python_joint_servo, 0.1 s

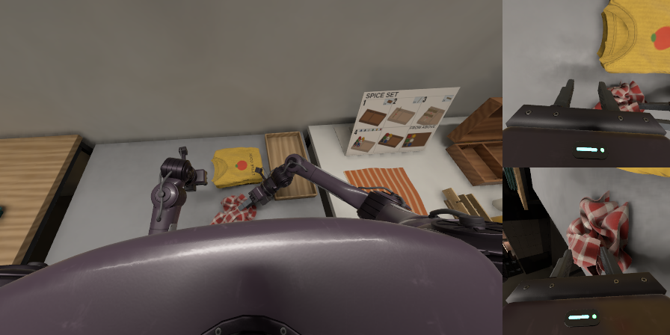R joints 22 29 -54 76 -68 5 78, 311 2 817, -33 75 -58, 32 -48 -81, 51. L joints -17 4 -7 119 -6 -90 14, 401 183 902, 21 0 -98, 1 -100 0, 44. Torso joints 842. Base. Head -6 62. Camera 118 -7 1534, 47 -5 -88, -10 -100 0
right.servo_j([0.391, 0.503, -0.944, 1.328, -1.191, 0.094, 1.353])
right.gripper.move(0.051)
left.servo_j([-0.291, 0.069, -0.128, 2.083, -0.096, -1.573, 0.247])
left.gripper.move(0.044)
torso.move(0.842)
base.move(0.000, 0.000, 0.000)
head.move(-0.098, 1.080)

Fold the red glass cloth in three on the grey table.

right.servo_j([0.385, 0.489, -0.949, 1.329, -1.179, 0.082, 1.358])
